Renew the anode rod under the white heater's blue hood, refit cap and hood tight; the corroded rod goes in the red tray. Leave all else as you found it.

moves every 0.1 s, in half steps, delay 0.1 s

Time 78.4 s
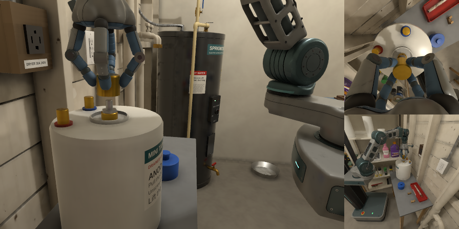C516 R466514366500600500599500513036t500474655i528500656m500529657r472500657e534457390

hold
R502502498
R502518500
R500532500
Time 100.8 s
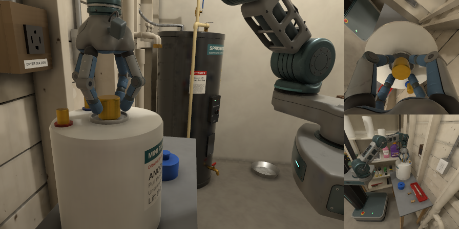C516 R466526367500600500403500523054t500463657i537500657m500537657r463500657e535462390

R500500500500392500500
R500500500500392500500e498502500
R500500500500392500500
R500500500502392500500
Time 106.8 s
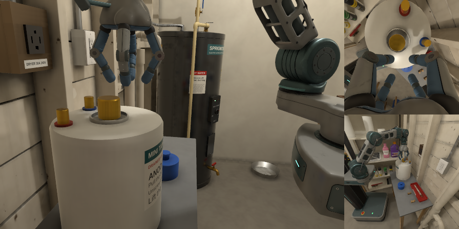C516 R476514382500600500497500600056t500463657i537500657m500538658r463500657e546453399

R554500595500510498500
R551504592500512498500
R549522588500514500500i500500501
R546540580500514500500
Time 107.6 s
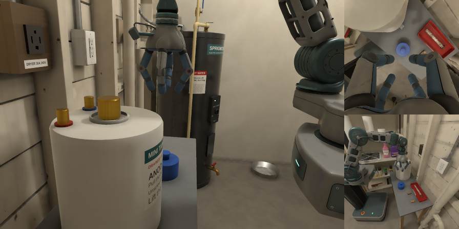C516 R494528415500600500517500599056t500463657i537500658m500538658r463500657e565448413

R503606506500514500500
R503606504500514500500
R503604504500514502500
R505600505500514502500
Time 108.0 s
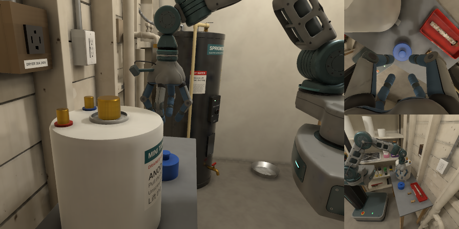C516 R495550417501600500527500596056t500463657i537500658m500538658r463500657e560454413

R505584503500510500500
R503560504500508500500
R500532502
hold
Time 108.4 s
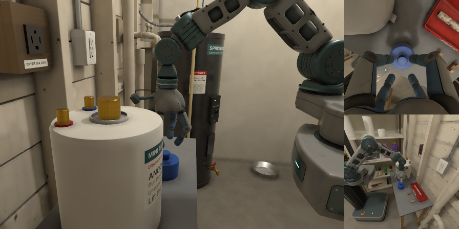C516 R496568417501600500535500594056t500463657i537500658m500538658r463500657e553460414

hold
Re512508496
hold
hold
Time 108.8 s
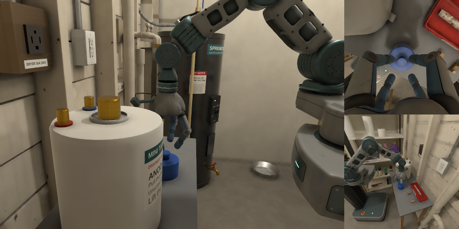C516 R496569418500600500535500594056t500463657i537500658m500538658r463500657e553461414

hold
R498522498
R498540498e488524498
R496548499
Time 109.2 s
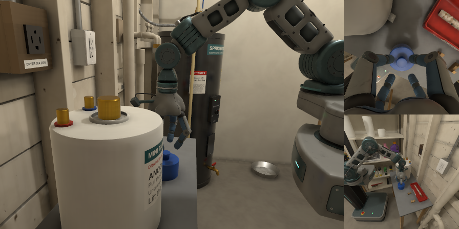C516 R496571418500600500535500594056t500463657i537500658m500538658r463500657e553462414

R498540500
R500524500
R500510500
hold
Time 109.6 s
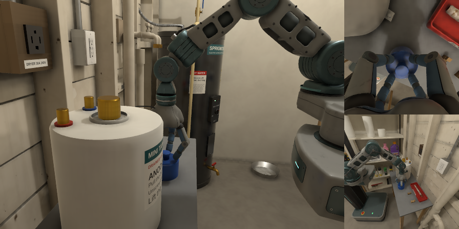C516 R495579417501600500535500594056t500463657i537500658m500538658r463500657e550467414

hold
hold
Rt500504501i494500500m500494500r504500501
hold
Rt500505500i494500500m500494500r505500500
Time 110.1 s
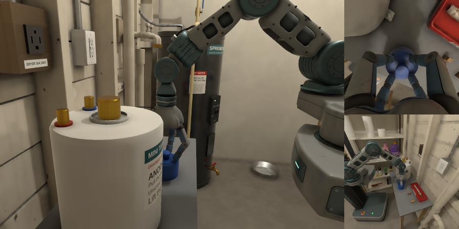C516 R495579417500600500535500594054t500464657i536500658m500537658r463500657e549467414

Rt500506500i494500500m500494500r506500500
Rt500506500i494500500m500494500r506500500
Rt500505500i494500500m500494500r506500500
Rt500506500i494500500m500494500r506500500
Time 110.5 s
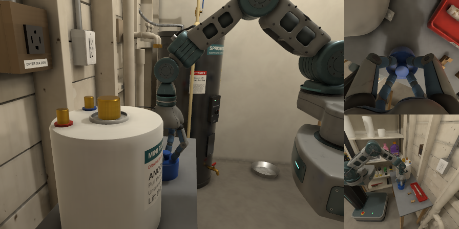C516 R495579417500600500535500594039t500471658i528500658m500529658r470500658e549467414

Rt500506500i494500500m500494500r506500500
Rt500506500i494500500m500494500r506500500
Rt500502499i497500499m500497499r502500499
Rt500517490i473500484m500473484r526500485
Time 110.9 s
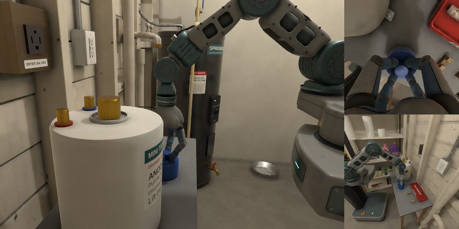C516 R495579417500600500535500594028t500477658i523500659m500524659r475500658e549467414

Rt500532478i454500463m500453463r546500464
Rt500540469i446500445m500445445r554500446
Rt500538470r553500447
R500482500i448500447m500447447r553500449
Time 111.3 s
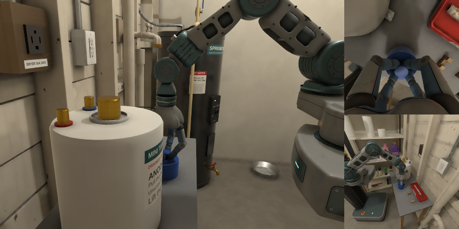C516 R495579417500600500535500594021t500480656i519500656m500521657r479500656e549467414

R500452500t500537471r552500449
R500422498
R497400496
R497390494
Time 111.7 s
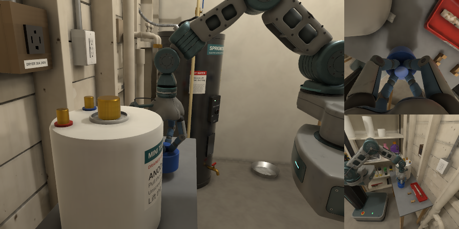C516 R495570417500600500535500594021t500480656i519500656m500520656r479500656e553462414

R497386492
R495386493
R495386495
R495388495
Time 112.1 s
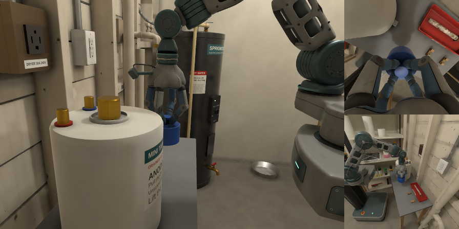C516 R494547416500600500535500594021t500480656i519500656m500520656r479500656e561453413

R495386493e520482497
R492388489e512490496
R489390481500496500500
R477404463500492500500
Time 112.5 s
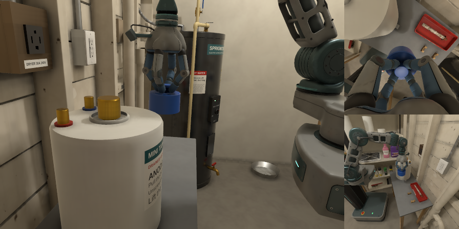C516 R494523415500600500535500594021t500480656i519500656m500520656r479500656e565448412

R463422439500486500500
R452448418502482498500
R446472407500480498500
R442488401500478500500e434508447
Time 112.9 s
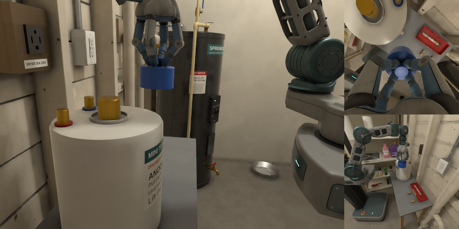C516 R487506403500600500527500596021t500480656i519500656m500520656r479500656e559447408

R442496401500476500500e436496445
R443498399500476500500e435496441
R443500401500476500500e438494436
R451498412500480500500e444492435
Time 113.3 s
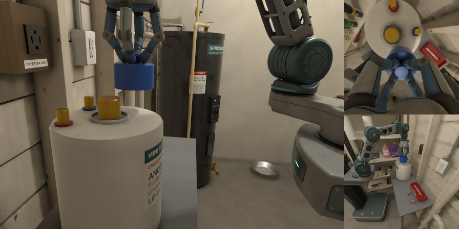C516 R475504382500600500510500599021t500480656i519500656m500520656r479500656e545448397

R462498429500484502500e461496441
R475498453500488502500e478496459
R491498479t500537472i448500448m500447446e491498479
Re499498496
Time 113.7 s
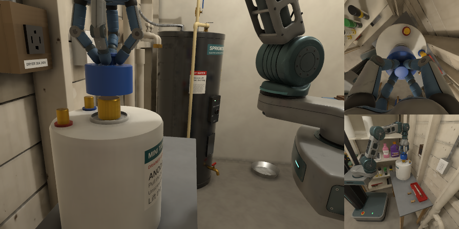C516 R467504367500600500498500600021t500480656i519500656m500520656r479500656e536447385

hold
hold
R498524502
R499546504
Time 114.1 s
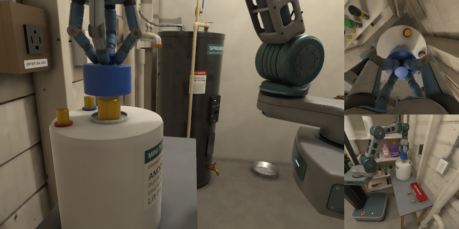C516 R466504366500600500497500600021t500480656i519500656m500520656r479500656e535447384

R501554504
R502546502
R502538500
R500528500
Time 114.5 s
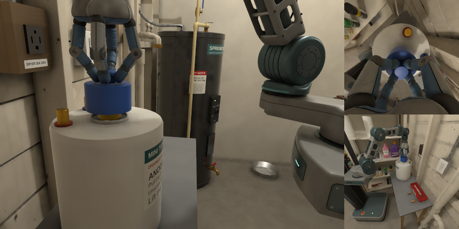C516 R466514367500600501497499600021t500480656i519500656m500520656r479500656e535449387

R500522502
R500522500
R500528500
R500536500t500537470i448500447m500448447r552500448
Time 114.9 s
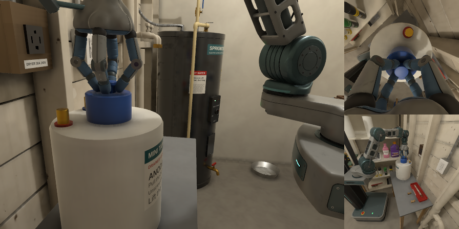C516 R466517367499600500497500600021t500480656i519500656m500520656r479500656e535449388

R500536500
hold
hold
R500526502
R500516502
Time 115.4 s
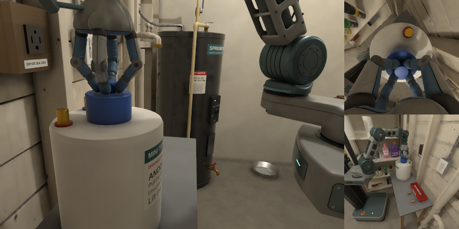C516 R466517367499600501497499600021t500480655i519500656m500520656r479500656e535449387

R500506502
R500498502
R500496502
hold
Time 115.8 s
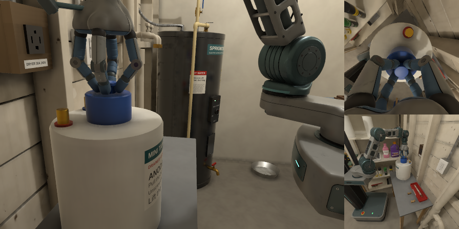C516 R466517367500600501497499600021t500480655i519500656m500520656r479500656e535449387

hold
R500494502t500521487i468500478m500468478r532500479
Rt500501500i500500499m500500501r499500500
R500492502t500498500i502500500m500502500r498500500
Rt500496500i504500500m500504500r496500500
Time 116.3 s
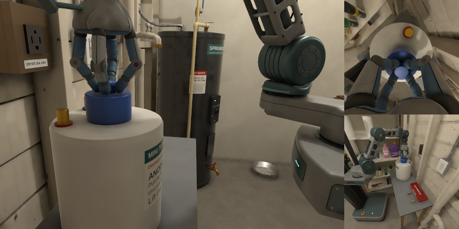C516 R466517367500600501497499600022t500480656i520500656m500521656r478500656e535449387

R500492502t500489500i511500500m500512500r490500500
R502488502t500475500i527500500m500526500r475500500
R502474500497500508500t500471500i527500500m500525500r473500500
R502456500494500517500t500484500i517500500m500516500r484500500
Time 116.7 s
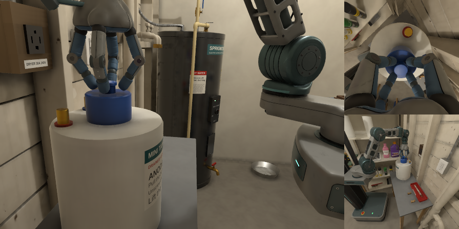C516 R466516367500600500497500600050t500465657i533500657m500534657r466500657e536449388

R512448502493500525500t500497500i506500500m500506500r495500500
R519452503492500531500t500502501
R523462505491500534500
R527470506491500534500
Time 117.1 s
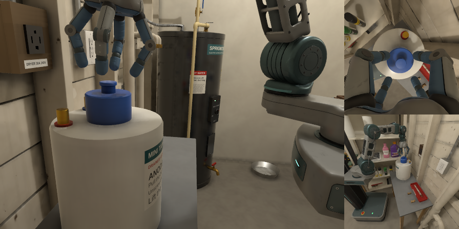C516 R468506367483598496497504600080t500450657i550500657m500549657r450500657e548443392

R529474508491500534500
R529474508491500534500
R527476508491500534500
R527476506491500534500
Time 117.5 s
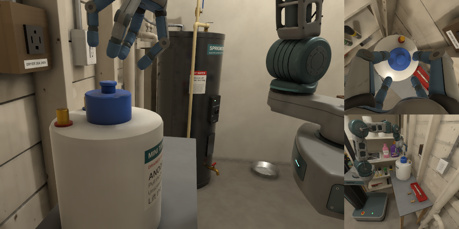C516 R473500369459591489496510599080t500450658i550500657m500549657r450500657e567439401

R527476506491498534500
R527478506490498532500
R521482507491500525500
R515486504495500519500
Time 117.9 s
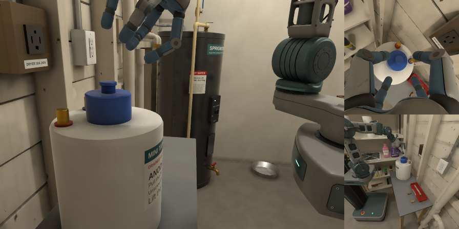C516 R478495370438577483492515599080t500450658i550500657m500549657r450500657e584437408

hold
hold
R500500500500500500500
hold
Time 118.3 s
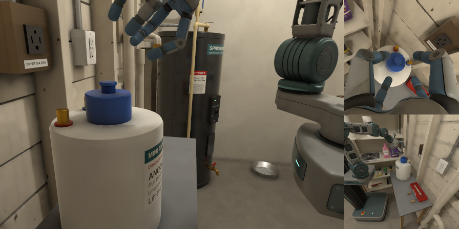C516 R480493370432571481491517598080t500450658i550500657m500549657r450500657e590437410

hold
hold
hold
hold
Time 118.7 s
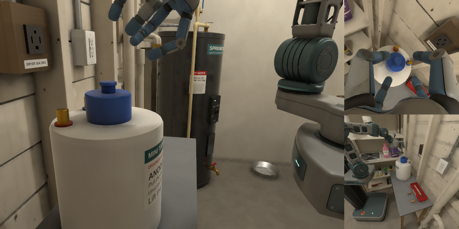C516 R480493370432571482491517598080t500450658i550500657m500549657r450500657e590437410

hold
hold
hold
hold
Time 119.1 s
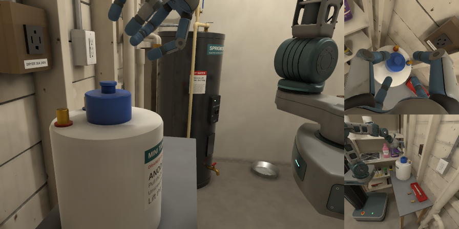C516 R480493370432571482491517598080t500450658i550500657m500549657r450500657e590437410

hold
hold
hold
hold
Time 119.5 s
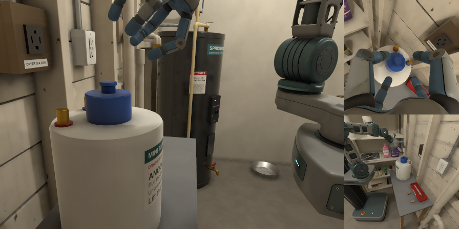C516 R480493370432571482491517598080t500450658i550500657m500549657r450500657e590437410

done
